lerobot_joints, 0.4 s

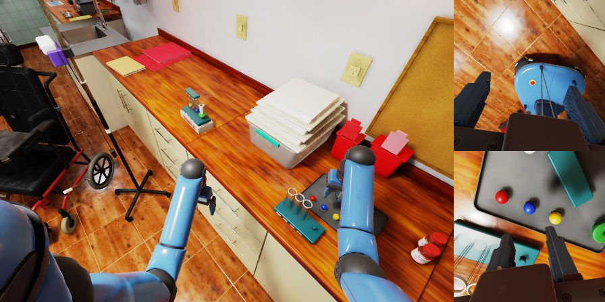R joints 2 34 74 0 -105 0, 640 -233 125, 5 0 -100, -3 -100 0, 40. L joints 3 9 104 0 -113 -3, 478 237 81, 0 0 -100, 0 -100 0, 94. Torso joints 802. Base. Camera 108 22 829, 66 19 -73, 28 -96 0
{"right_j1.pos": 1.8, "right_j2.pos": 34.1, "right_j3.pos": 73.6, "right_j4.pos": 0.2, "right_j5.pos": -104.6, "right_j6.pos": -0.1, "right_grip.pos": 43, "left_j1.pos": 3.0, "left_j2.pos": 8.8, "left_j3.pos": 104.5, "left_j4.pos": 0.0, "left_j5.pos": -113.2, "left_j6.pos": -3.0, "left_grip.pos": 100, "t1.pos": 802.1, "forward.pos": 0.0, "left.pos": 0.0, "turn_left.pos": 0.0}

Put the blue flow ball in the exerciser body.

{"right_j1.pos": 1.7, "right_j2.pos": 35.4, "right_j3.pos": 66.5, "right_j4.pos": -0.3, "right_j5.pos": -101.9, "right_j6.pos": -0.1, "right_grip.pos": 43, "left_j1.pos": 3.0, "left_j2.pos": 8.8, "left_j3.pos": 104.5, "left_j4.pos": 0.0, "left_j5.pos": -113.3, "left_j6.pos": -3.0, "left_grip.pos": 100, "t1.pos": 802.2, "forward.pos": 0.2, "left.pos": 0.0, "turn_left.pos": 0.0}
